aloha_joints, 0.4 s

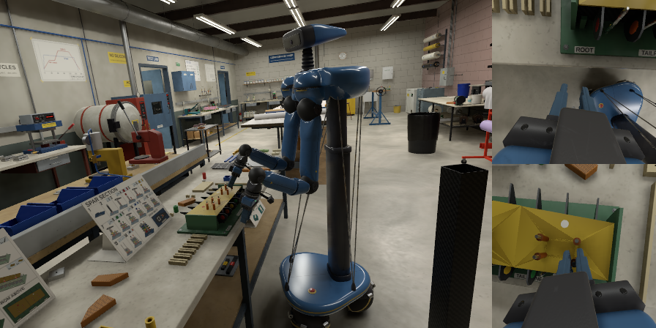R joints -29 5 117 -14 -97 25, 498 -46 896, 47 -1 -88, -1 -100 1, 13. L joints 31 -2 120 17 -106 -50, 424 351 859, 31 -14 -94, -43 -90 0, 26. Torso joints 652. Base. Camera 401 1585 1434, 0 -97 -25, -100 3 -9
[0.547, -0.036, 2.097, 0.299, -1.849, -0.875, 0.28, -0.504, 0.085, 2.039, -0.242, -1.688, 0.429, 0.13, 0.652, 0.000, 0.000, 0.000]

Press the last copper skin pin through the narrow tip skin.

[0.541, -0.030, 2.087, 0.296, -1.847, -0.872, 0.28, -0.499, 0.058, 1.966, -0.236, -1.592, 0.449, 0.00, 0.652, 0.000, 0.000, 0.000]
